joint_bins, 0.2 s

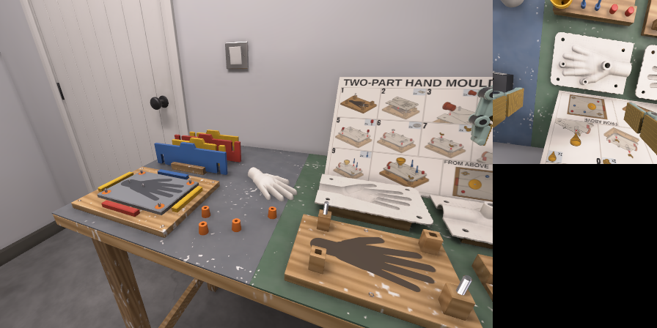R joints 14 27 123 0 30 -14, 623 -148 149, 0 0 -100, 0 100 0, 176. Torso joints 149. Camera 47 205 308, 84 36 -41, 39 -92 -2

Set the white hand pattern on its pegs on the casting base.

128 128 128 128 128 128 255 128
